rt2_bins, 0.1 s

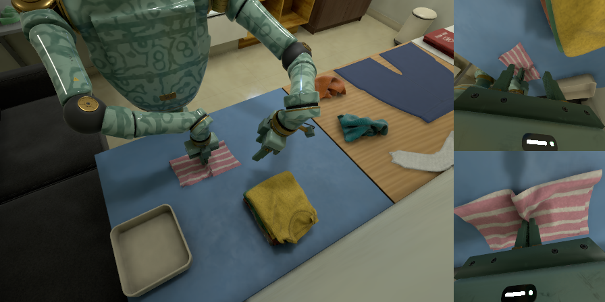R 355 60 19, 6 0 -100, -9 100 0, 3. L 471 208 188, -20 -29 -94, 82 -57 0, 59. Base. Camera 795 -32 746, -52 22 -83, 36 93 2

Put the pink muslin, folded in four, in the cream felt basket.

0 128 128 130 128 128 128 243 128 128 128 128 128 128 119 128 128 128
